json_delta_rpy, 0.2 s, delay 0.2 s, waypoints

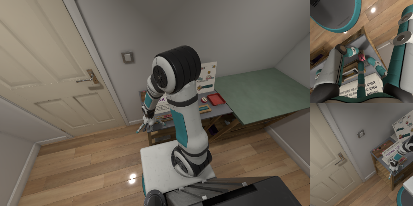R 380 123 31, 0 -1 -100, 100 6 0, 35, tips 0 -25 146, 113 -36 130, 15 21 147, -15 20 147, -113 -37 129. Base. Camera 14 171 818, 59 -14 -80, -23 -97 0

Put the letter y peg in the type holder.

{"arm": {"position": {"x": 0.2, "y": 0.3, "z": -6.6}, "rotation": {"roll": 0.1, "pitch": 0.1, "yaw": 0.0}, "grip": 0.13, "thumb": {"thumb_x": 0.0, "thumb_y": 6.8, "thumb_z": 0.0}, "index": {"index_x": -0.1, "index_y": 0.1, "index_z": 0.1}, "middle": {"middle_x": -4.1, "middle_y": -5.3, "middle_z": 0.1}, "ring": {"ring_x": 4.7, "ring_y": -5.2, "ring_z": -0.4}, "little": {"little_x": 0.6, "little_y": -0.1, "little_z": -0.3}}, "base": {"forward": 0.1, "left": 0.0, "turn_left": 0.0}}
